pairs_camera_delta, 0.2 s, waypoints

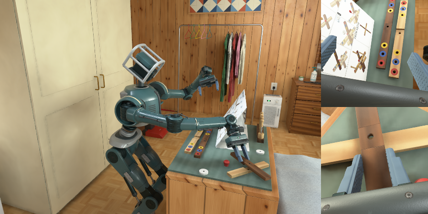R 423 263 1253, 25 89 -37, -90 8 -42, 35. L 331 -108 1690, -4 78 -63, -88 26 38, 110. Base. Camera 1544, -1 -95 -31

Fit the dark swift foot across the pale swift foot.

R: position x=+1 y=+3 z=+0 rotation rx=+1.5 ry=-0.5 rz=+2.2 grip=-35 | L: position x=+0 y=+0 z=+0
